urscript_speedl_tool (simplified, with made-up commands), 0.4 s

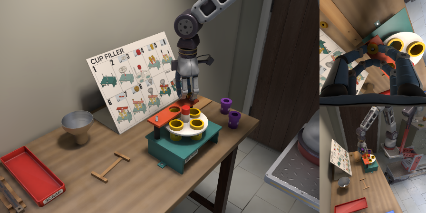R 88 494 830, 0 100 0, 23 0 -97, 18, tips 18 -16 146, 18 17 146, -18 5 141, -18 -5 141. Base. Camera 657, 0 55 84, 100 1 0

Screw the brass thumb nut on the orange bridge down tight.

speedl(in_tool([0.016, -0.034, -0.001, 0.00, 0.00, 2.12]), a=5)
rq_move(249)
set_thumb([0.000, -0.007, 0.007])
set_index([0.000, 0.010, 0.011])
set_middle([0.000, 0.013, 0.012])
set_ring([0.000, -0.013, 0.012])
set_base([0.000, 0.000, 0.000])
